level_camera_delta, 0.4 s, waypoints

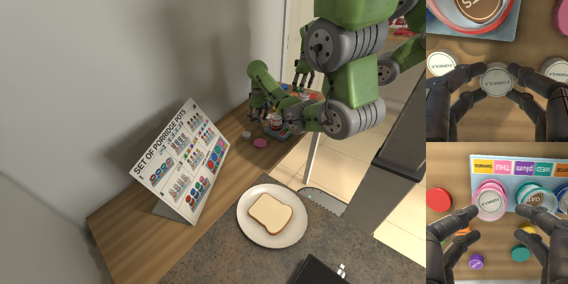R 363 543 915, 0 100 0, -72 0 -70, 44, tips 18 -30 147, 18 30 146, -18 30 147, -18 -31 146. L 125 620 813, 0 100 0, -71 0 -70, 23, tips 19 19 146, 18 -20 146, -18 -20 146, -18 20 146. Base. Camera 673, -12 67 74, 98 17 0

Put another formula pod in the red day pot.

R410500505500500499501t500500500i500499500m500500499r500501500 L530420480500501500485t499495498i500509497m500508498r500490497 B500500500
